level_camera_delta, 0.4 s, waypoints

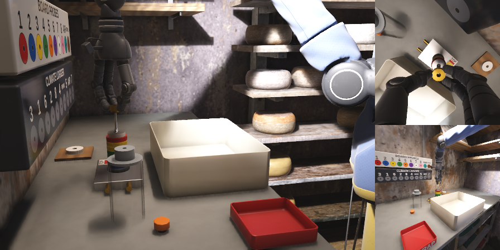R -186 159 866, 0 100 0, -75 0 67, 20, tips 0 -22 176, 15 20 178, -15 21 178. Base. Camera 1222, 0 24 97, 100 1 0

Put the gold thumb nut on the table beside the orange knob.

R540480450500537499485t500510496i500493498m500491497 B500500500
